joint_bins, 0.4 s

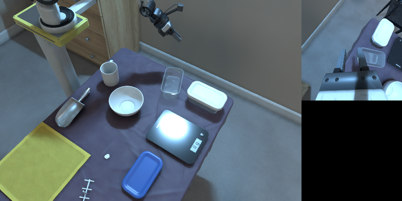R joints -50 48 120 36 -38 149, 471 319 893, 69 26 -67, 56 -78 27, 28. Camera 806 -425 1557, -31 48 -82, 84 55 1

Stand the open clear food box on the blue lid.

119 176 103 174 84 122 105
